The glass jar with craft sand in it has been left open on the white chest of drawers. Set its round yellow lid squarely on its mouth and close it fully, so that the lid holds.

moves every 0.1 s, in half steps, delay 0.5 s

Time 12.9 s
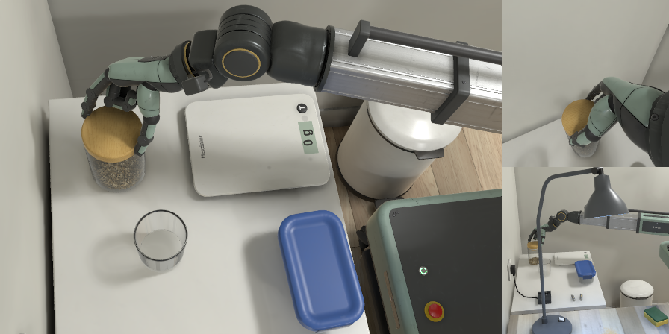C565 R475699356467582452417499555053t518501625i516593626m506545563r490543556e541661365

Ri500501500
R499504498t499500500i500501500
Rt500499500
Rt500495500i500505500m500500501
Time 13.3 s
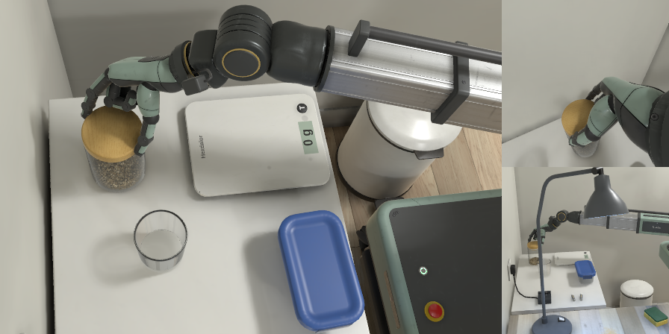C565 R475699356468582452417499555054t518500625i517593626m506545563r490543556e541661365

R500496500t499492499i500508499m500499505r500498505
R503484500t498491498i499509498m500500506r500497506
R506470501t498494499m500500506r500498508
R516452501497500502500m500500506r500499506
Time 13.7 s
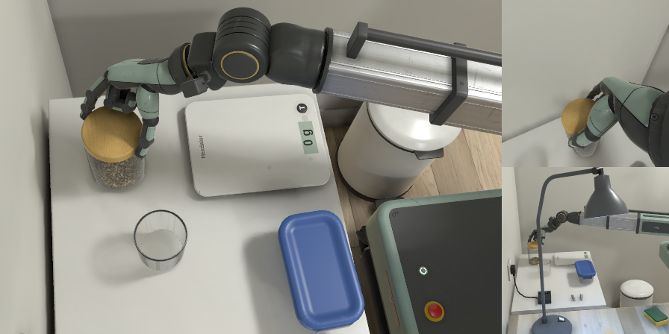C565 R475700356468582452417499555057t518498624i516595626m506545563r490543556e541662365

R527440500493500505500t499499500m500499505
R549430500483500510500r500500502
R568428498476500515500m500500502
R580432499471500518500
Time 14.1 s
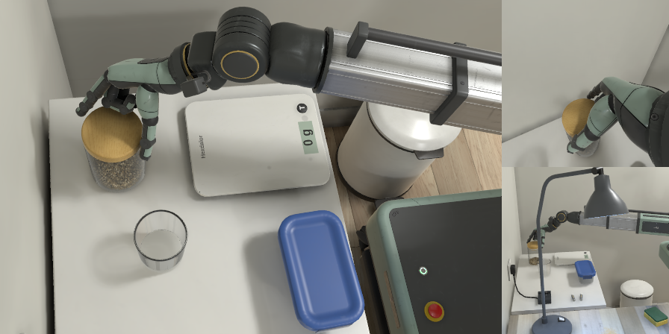C565 R475699356468582452417499555070t517490623i516604624m506544568r490540560e541661365

R580442499471500518500
R569456500476500515500
R553466499483498510500
R532478500
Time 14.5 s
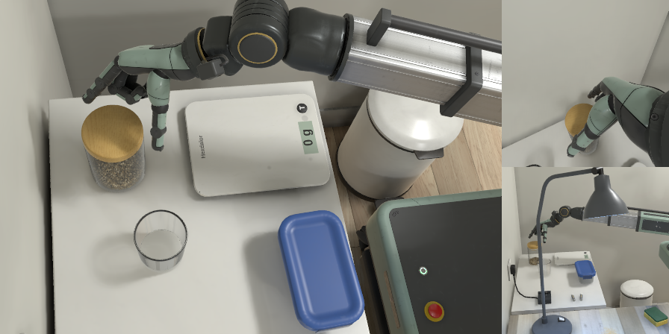C565 R480690356465578449417500555072t516488623i515606624m506543573r490540565e545655366

R516488501
hold
hold
hold
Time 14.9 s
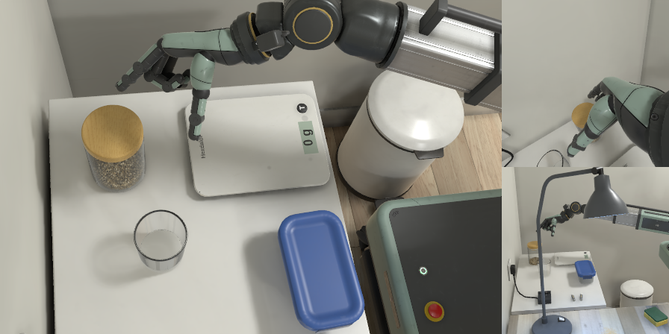C565 R492680355459567438417500556072t515488623i515606624m506544574r490540566e560652369

hold
hold
hold
hold
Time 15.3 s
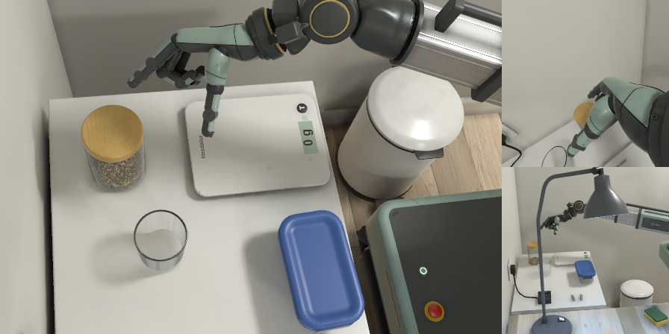C565 R495678355458564436416500555072t515488623i515606624m506544574r490540566e565651370

R500500500
hold
hold
hold
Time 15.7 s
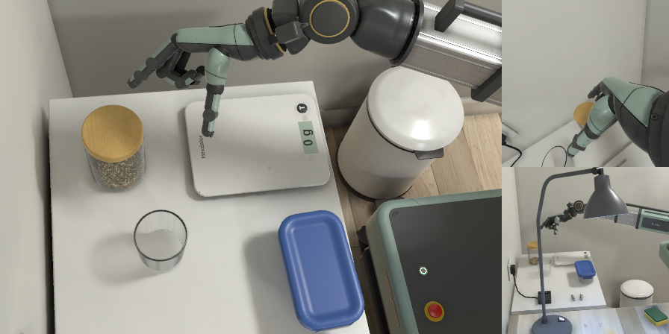C565 R495678355458564436416500555072t515488623i515606624m506544574r490540566e565651370

hold
hold
hold
hold
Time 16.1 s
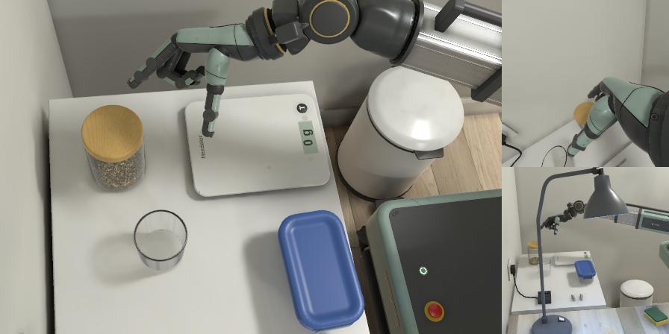C565 R495678355458564436416500555072t515488623i515606624m506544574r490540566e565652370

hold
hold
hold
hold
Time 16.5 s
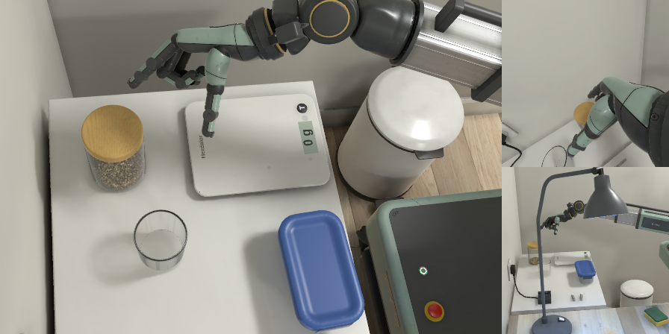C565 R495678355458564436416500555072t515488623i515606624m506544574r490540566e565652370

done
